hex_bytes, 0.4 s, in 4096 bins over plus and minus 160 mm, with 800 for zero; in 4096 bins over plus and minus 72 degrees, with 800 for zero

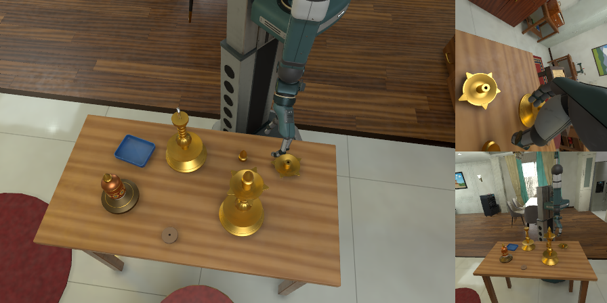R 162 875 536, -37 93 -6, 31 7 -95, 65, tips 15 7 124, 21 87 125, 4 87 126. Base. Camera 1033, 2 87 49, 100 -2 0

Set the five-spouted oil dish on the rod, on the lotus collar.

BE791C8D4768813746521800800800800800800800800800800800800
